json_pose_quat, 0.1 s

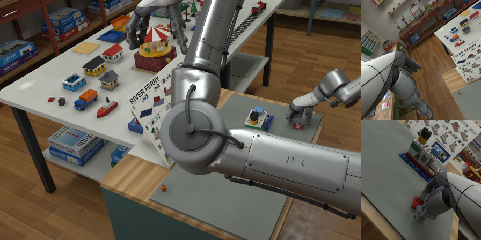R 405 -570 24, 0 0 -100, 98 18 0, 4, tips 17 36 123, 19 66 124, 7 47 71, -11 44 63. L 675 -5 599, 0 0 -100, -100 0 0, 104, tips 9 10 133, 25 -112 135, 6 -113 135, -11 -113 131. Base. Camera 293 661 957, 37 -71 -60, -90 -42 -6
{"right": {"position": [0.405, -0.570, 0.024], "rotation": [0.000, 0.640, 0.769, 0.001], "gripper": 0.004, "thumb": [0.017, 0.036, 0.123], "index": [0.019, 0.066, 0.124], "middle": [0.007, 0.047, 0.071], "ring": [-0.011, 0.044, 0.063]}, "left": {"position": [0.675, -0.005, 0.599], "rotation": [0.000, -0.707, 0.707, 0.002], "gripper": 0.104, "thumb": [0.009, 0.010, 0.133], "index": [0.025, -0.112, 0.135], "middle": [0.006, -0.113, 0.135], "ring": [-0.011, -0.113, 0.131]}, "base": [0.000, 0.000, 0.000]}

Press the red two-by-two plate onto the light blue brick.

{"right": {"position": [0.407, -0.570, 0.038], "rotation": [0.001, 0.639, 0.769, 0.001], "gripper": 0.000, "thumb": [0.018, 0.046, 0.119], "index": [0.020, 0.056, 0.120], "middle": [0.007, 0.047, 0.069], "ring": [-0.011, 0.045, 0.061]}}
